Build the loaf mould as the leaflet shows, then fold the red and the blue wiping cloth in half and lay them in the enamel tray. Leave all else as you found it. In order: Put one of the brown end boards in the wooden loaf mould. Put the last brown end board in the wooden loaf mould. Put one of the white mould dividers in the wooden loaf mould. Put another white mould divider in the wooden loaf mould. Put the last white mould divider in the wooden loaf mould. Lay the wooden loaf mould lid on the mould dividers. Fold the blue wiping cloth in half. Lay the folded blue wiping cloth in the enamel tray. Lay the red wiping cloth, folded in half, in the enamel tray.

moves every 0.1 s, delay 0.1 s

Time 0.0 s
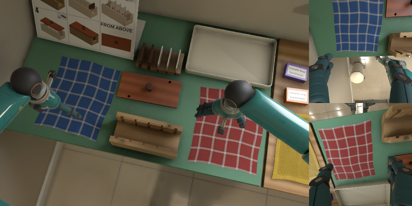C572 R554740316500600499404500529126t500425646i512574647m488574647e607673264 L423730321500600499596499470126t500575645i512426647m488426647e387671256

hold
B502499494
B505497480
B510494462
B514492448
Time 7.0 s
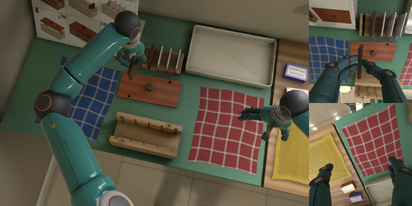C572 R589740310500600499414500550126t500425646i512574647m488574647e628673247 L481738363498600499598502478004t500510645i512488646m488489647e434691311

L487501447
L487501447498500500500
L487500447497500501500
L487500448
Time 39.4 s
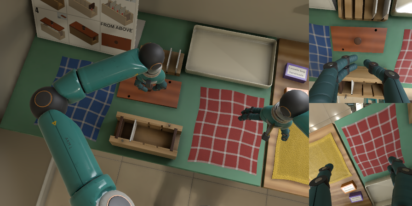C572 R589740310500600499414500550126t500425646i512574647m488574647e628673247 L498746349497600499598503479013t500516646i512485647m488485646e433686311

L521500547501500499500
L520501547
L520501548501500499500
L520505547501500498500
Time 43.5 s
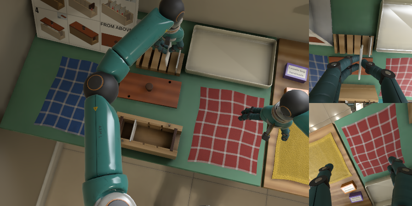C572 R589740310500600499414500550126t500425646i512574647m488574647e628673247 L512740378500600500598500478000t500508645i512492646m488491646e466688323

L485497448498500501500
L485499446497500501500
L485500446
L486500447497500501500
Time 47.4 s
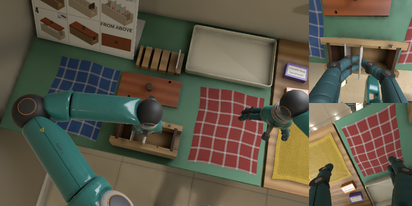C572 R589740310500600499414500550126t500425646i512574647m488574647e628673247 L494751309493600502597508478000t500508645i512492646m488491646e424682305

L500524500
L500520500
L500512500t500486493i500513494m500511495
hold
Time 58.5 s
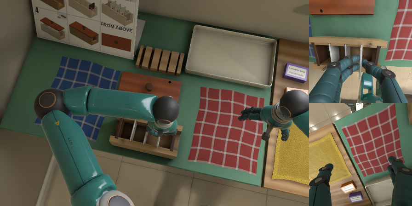C572 R589740310500600499414500550126t500425646i512574647m488574647e628673247 L506749307495600497597504477000t500509645i512492646m488493647e434690311

L500505499
hold
hold
hold
L500511500
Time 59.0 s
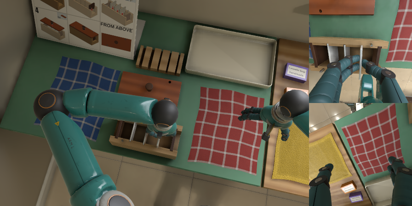C572 R589740310500600499414500550126t500425646i512574647m488574647e628673247 L505751307495600499597504477000t500509645i512492646m488493647e433691311

L500521500
L500524500
L500520500
L500513500
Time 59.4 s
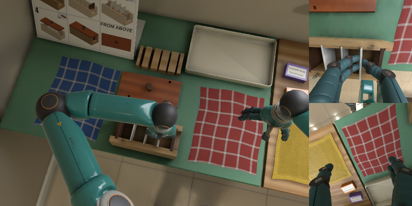C572 R589740310500600499414500550126t500425646i512574647m488574647e628673247 L505758306495600499597504477000t500509645i512492646m488492647e434695311

hold
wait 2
Lt500489494i500509496m500510496
Lt500496498i500503499m500503499
Lt500501500i500499500m500499500
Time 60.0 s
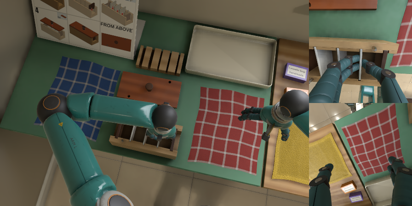C572 R589740310500600499414500550126t500425646i512574647m488574647e628673247 L505761306495600499597504477001t500510645i512492646m488492647e434696310

Lt500502500i500498500m500498500
Lt500503500i500497500m500497500
Lt500504500i500496500m500496500
Lt500505500i500495500m500495500
Lt500503500
Li500498500
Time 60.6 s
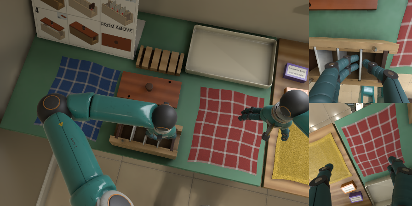C572 R589740310500600499414500550126t500425646i512574647m488574647e628673247 L505761306495600499597504477010t500514645i512487646m488487647e434697310

hold
L500498500
L500488500
L500477500
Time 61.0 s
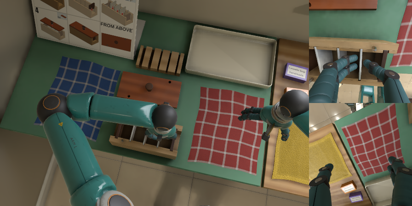C572 R589740310500600499414500550126t500425646i512574647m488574647e628673247 L505761306495600499597504477013t500516645i512485646m488485647e434696310

L500468500
L500464500
L500469500
L500478500
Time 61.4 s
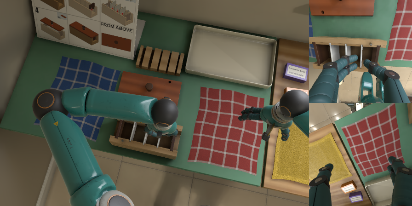C572 R589740310500600499414500550126t500425646i512574647m488574647e628673247 L505746306496600499597504477013t500516645i512485646m488485647e433690311

L500488500
L500496500
hold
hold
hold
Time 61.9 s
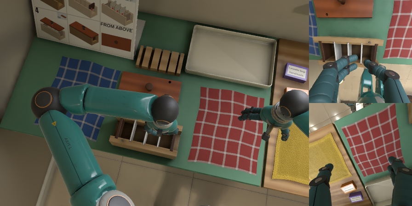C572 R589740310500600499414500550126t500425646i512574647m488574647e628673247 L505742306495600499597504477013t500516645i512485646m488485647e433687311

hold
B501501505
B503503515
B505505526
B507507537
B509509546
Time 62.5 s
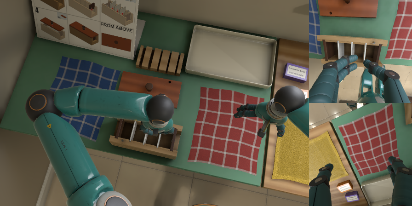C572 R584740314500600499412500547126t500425646i512574647m488574647e626673253 L501742307495600499598504481013t500516645i512485646m488485647e429687309

B510511555
B511512562
B513513568
B514514573
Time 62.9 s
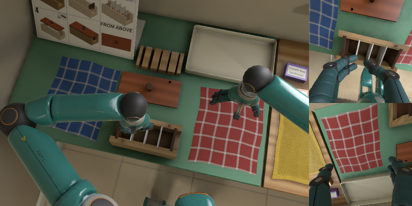C572 R563740328500600499405500532126t500425646i512574647m488574647e614673274 L483742308496600498600504497013t500516645i512485646m488485647e411687299

B514515577
B514516579
B514516580
B514516578
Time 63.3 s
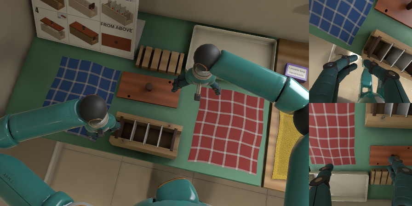C572 R531740343500600499400500510126t500425646i512574647m488574647e593673302 L457742305496600497598504520013t500516645i512485646m488485647e389687279

B514515575
B513514572
B512513567
B511512560
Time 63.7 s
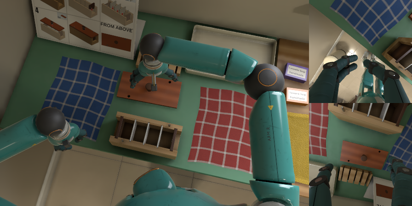C572 R496740350501600499401501487126t500425646i512574647m488574647e565673324 L432742296497600496591504541013t500516645i512485646m488485647e372687255

B510510552
B508508543
B506506533
B504504523
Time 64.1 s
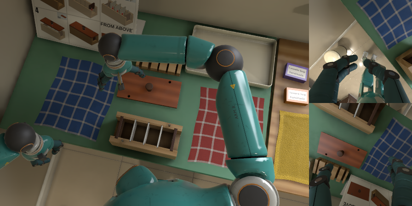C572 R470740349501600499404501471126t500425646i512574647m488574647e543673335 L416742286498600496583504556013t500516645i512485646m488485647e364687236

B503502512
hold
hold
hold
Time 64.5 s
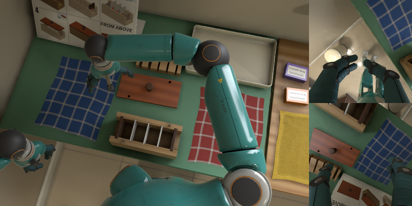C572 R463740349501600500406501467126t500425646i512574647m488574647e537673338 L412742283498600496580504559013t500516645i512485646m488485647e362687231

hold
hold
hold
hold
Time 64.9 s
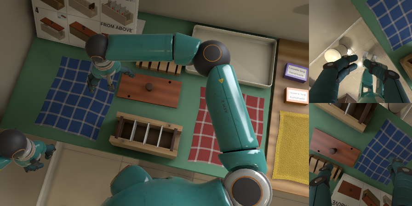C572 R464740349501600500406500467126t500425646i512574647m488574647e537673338 L413742283498600496581504559013t500516645i512485646m488485647e362687231

R509507502500504500500t500504500i500496500m500496500
R520514504500509500500t500512500i500488500m500488500
R529521506500514500500
R534524508500517500500t500510499i500490499m500490499
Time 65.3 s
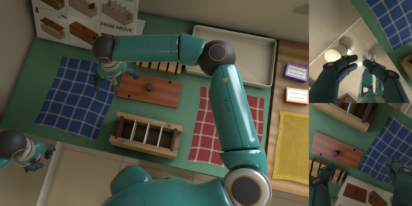C572 R469744350500600500403500475115t500433646i512565647m488565647e541675339 L413742283498600496581504559013t500516645i512485646m488485647e362687231

R537527508500518500500t500507499i500489499m500489499
R538526508500518500500t500506500i500489500m500489500e533508501
R536525508500517500500t500506500i500488500m500488500e531507500
R532523507500516500500t500506500i500487500m500487500e527507499
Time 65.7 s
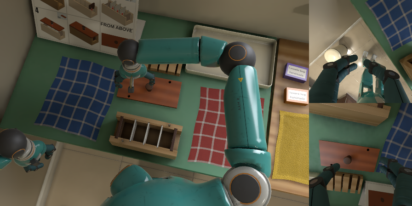C572 R485755353500600500400500502093t500442645i512552646m488552646e555679340 L413742283498600496581504559013t500516645i512485646m488485647e362687231

R525519505500512500500t500508500i500488500m500488500
R517511504501508500500t500508500i500488500m500488500
R508506502500504500500t500509500i500488500m500488500
R502502501t500509500i500488500m500488500
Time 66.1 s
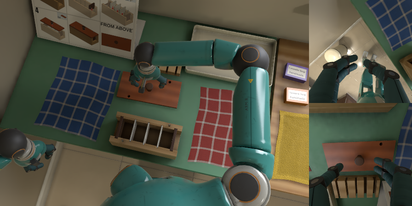C572 R495762355500600500402500518070t500451646i512538647m488538647e564682339 L413742283498600496581504559013t500516645i512485646m488485647e362687231

R500500500t500509500i500495500m500495500
Rt500510500i500496500m500496500
Rt500512500
Rt500502500i500497500m500497500
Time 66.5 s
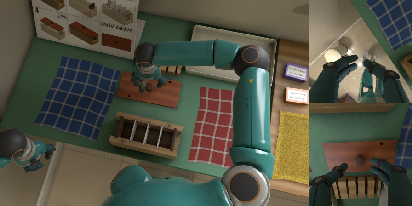C572 R495762356500600500402500519050t500463646i512530647m488530647e565682339 L413742283498600496581504559013t500516645i512485646m488485647e362687231

Rt500511498i500489498m500489498
Rt500502500i500499500m500499500
R500501500t500512498i500493499m500493499
R501508500t500500501i500504501m500504501
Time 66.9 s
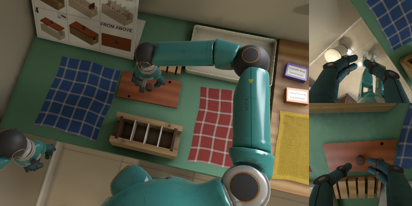C572 R495762356500600500402500519037t500471645i512524646m488524646e565682339 L413742283498600496581504559013t500516645i512485646m488485647e362687231

R502517500
R502521500
R501521501i500503500m500503500
R501519500
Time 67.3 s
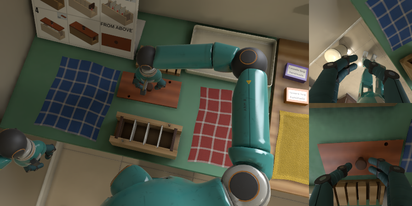C572 R495769356500600500402500519039t500471646i512527647m488527647e565685339 L413742283498600496581504559013t500516645i512485646m488485647e362687231

R500515500i500501500m500501500
R500508500
hold
hold
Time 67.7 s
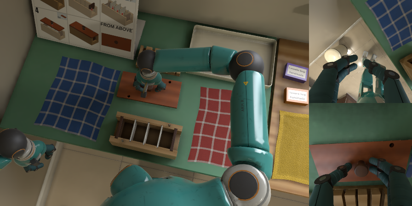C572 R496774356500600500402500519040t500471646i512528647m488528647e564689339 L413742283498600496581504559013t500516645i512485646m488485647e362687231

R500500500t500505500i500495500m500495500
hold
Rt500505500i500495500m500495500
Rt500505500i500495500m500495500
Rt500505500i500495500m500495500
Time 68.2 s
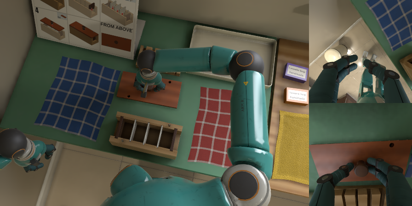C572 R496774356500600500402500519030t500476646i512523647m488523647e564689339 L413742283498600496581504559013t500516645i512485646m488485647e362687231

Rt500505500i500495500m500495500
Rt500505500i500495500m500495500
Rt500505500i500495500m500495500
Rt500505500i500495500m500495500
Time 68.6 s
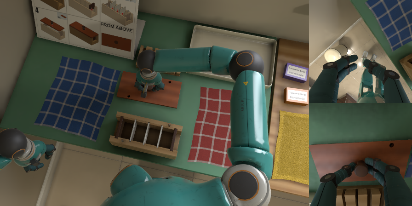C572 R496774356500600500402500519018t500482646i512517647m488517647e564689339 L413742283498600496581504559013t500516645i512485646m488485647e362687231

Rt500501500i500495500m500499500
Ri500495500
Rt500503499i500499500m500498499
Rt500511496i500495497m500491497
Rt500517492i500490495m500487495
Rt500517492i500489495m500487495
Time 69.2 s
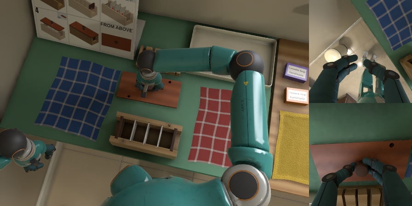C572 R496774356500600500402500519012t500485645i512512646m488516647e564689339 L413742283498600496581504559013t500516645i512485646m488485647e362687231

Rt500516493i500490496
Rt500515494
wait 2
R500486500
R500473500
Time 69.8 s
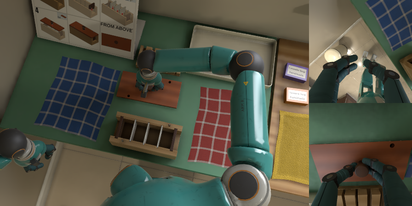C572 R496774356500600500402500519012t500485645i512512646m488516647e564689339 L413742283498600496581504559013t500516645i512485646m488485647e362687231

R499463500e505477500
R500461498t500516493m500486495e504476499
R498455495500501500500t500518492i500489496m500484494e505475499
R496455488t500520491i500487495m500482493e504476498
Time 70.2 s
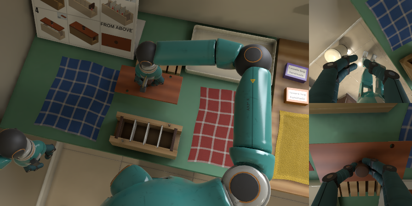C572 R496758355500600500402500519011t500486645i512512646m488516647e566681339 L413742283498600496581504559013t500516645i512485646m488485647e362687231

R492469473500501500500t500521490i500487494m500481492e499483499
R486483460500501500500t500520490e493489500
R484496452499501500500e487496502
R483498451499501500500e484498502
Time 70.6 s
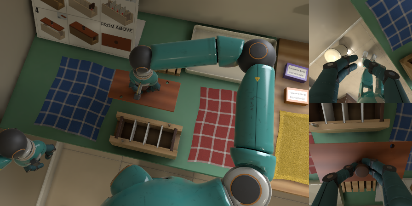C572 R491747342500600500402500520010t500486645i512511645m488516647e566673339 L413742283498600496581504559013t500516645i512485646m488485647e362687231

R484499453499501500500e482499501
R486500457e480499501
R489500467500501500500
R493500477
